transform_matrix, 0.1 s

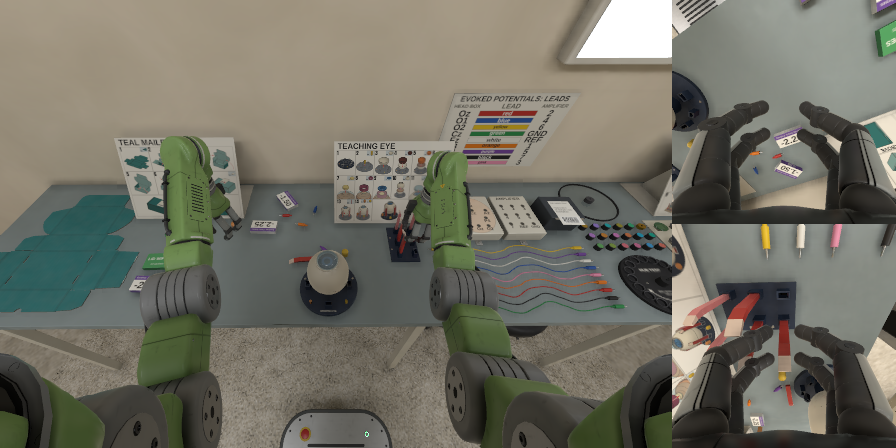R 620 -237 133, -1 12 -99, -100 -1 0, 23, tips 19 -19 146, 18 20 147, -18 20 146, -18 -20 146. L 589 324 192, 0 0 -100, 46 89 0, 33, tips 18 24 147, 18 -25 146, -18 -24 147, -18 25 146. Base. Head 0 50. Camera 112 0 785, 64 0 -77, 0 -100 0
right matrix: 0.012 -1.000 -0.006 0.620 -0.993 -0.013 0.120 -0.237 -0.120 0.005 -0.993 0.133; gripper: 0.023; thumb: 0.019 -0.019 0.146; index: 0.018 0.020 0.147; middle: -0.018 0.020 0.146; ring: -0.018 -0.020 0.146
left matrix: -0.890 0.455 0.002 0.589 0.455 0.890 0.003 0.324 -0.001 0.003 -1.000 0.192; gripper: 0.033; thumb: 0.018 0.024 0.147; index: 0.018 -0.025 0.146; middle: -0.018 -0.024 0.147; ring: -0.018 0.025 0.146
base: 0.000 0.000 0.000
head: 0.001 0.873

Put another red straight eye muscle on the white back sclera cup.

right matrix: 0.012 -1.000 -0.002 0.621 -0.993 -0.012 0.121 -0.237 -0.121 0.001 -0.993 0.126; index: 0.018 0.020 0.146
left matrix: -0.890 0.455 0.002 0.589 0.455 0.890 0.002 0.323 -0.001 0.003 -1.000 0.192; middle: -0.018 -0.025 0.146; ring: -0.018 0.024 0.146
head: -0.002 0.873
